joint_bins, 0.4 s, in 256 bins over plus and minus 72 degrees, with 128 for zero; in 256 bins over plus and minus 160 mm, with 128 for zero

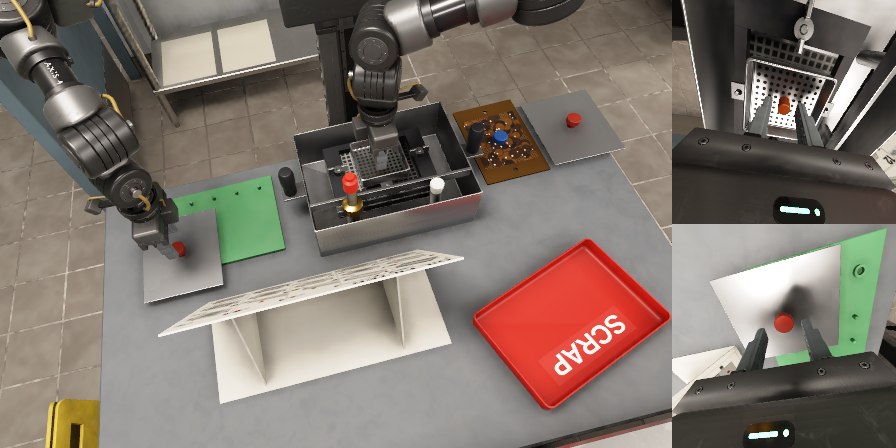R joints 107 56 -127 96 -66 7 35, 497 -467 72, 0 0 -100, -100 -6 0, 48. L joints 101 -8 -108 104 -68 5 115, 401 -39 91, 0 -1 -100, 100 7 0, 32. Torso joints 765. Base. Camera 996 -152 865, -51 0 -86, 16 98 -9

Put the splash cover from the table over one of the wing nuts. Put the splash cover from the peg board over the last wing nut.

128 128 128 128 128 128 128 111 141 139 137 142 125 138 133 111 128 128 128 128
